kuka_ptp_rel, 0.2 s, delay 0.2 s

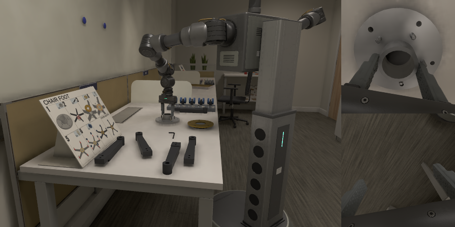R joints 26 115 -40 119 -69 14 108, 259 -608 309, 0 0 -100, 0 100 0, 110. L joints 84 28 -124 96 -54 -9 91, 485 242 51, 0 0 -100, 91 40 0, 62. Torso joints 796. Base. Camera -790 1124 429, 79 -56 -24, -58 -82 0

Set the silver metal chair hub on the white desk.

R: PTP_REL {A1 -0.09, A2 -0.04, A3 0.20, A4 0.06, A5 -0.11, A6 -0.01, A7 0.12}
L: PTP_REL {A1 -0.23, A2 -0.04, A3 -0.05, A4 -0.57, A5 0.20, A6 0.31, A7 -0.52}
L: GRIP(75.7)
